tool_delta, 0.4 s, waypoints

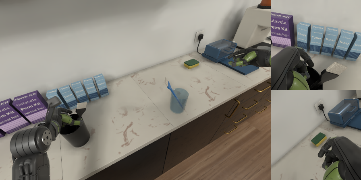R 398 329 532, -80 50 34, 45 10 89, 33, tips 15 14 109, 15 80 111, 6 44 74, -10 40 66, -21 39 59. L -275 424 330, 40 74 54, 81 0 -59, 32, tips 15 -14 110, 16 -80 111, 6 -44 73, -10 -40 64, -21 -39 58. Camera 559, -5 67 74, 100 7 0

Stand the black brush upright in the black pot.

R500500500500500500501t500499501i500500499m500500500r500500500l500500500 L487505481500500500501t500501500i499500500m500500501r500500501l500500501
